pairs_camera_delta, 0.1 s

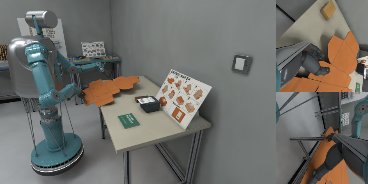R -464 69 1387, 52 67 54, -40 -37 84, 96, tips 15 -37 106, 21 130 107, 4 130 108. L -295 -154 1647, 44 48 -76, -50 -57 -65, 45, tips 15 -17 124, 21 -77 126, 4 -77 125. Base. Camera 1366, 1 -92 -40

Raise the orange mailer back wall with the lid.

R: position x=+1 y=+0 z=+0 rotation rx=-0.1 ry=+0.1 rz=+0.0 thumb thumb_x=+0 thumb_y=+0 thumb_z=+0 index index_x=+0 index_y=+0 index_z=+0 middle middle_x=+0 middle_y=+0 middle_z=+0 | L: position x=+19 y=+18 z=-41 rotation rx=-0.1 ry=+0.0 rz=-0.1 grip=+1 thumb thumb_x=+0 thumb_y=+0 thumb_z=+0 index index_x=+0 index_y=+0 index_z=+0 middle middle_x=+0 middle_y=+0 middle_z=+0 | base forward=+0 left=+0 turn_left=+0.0
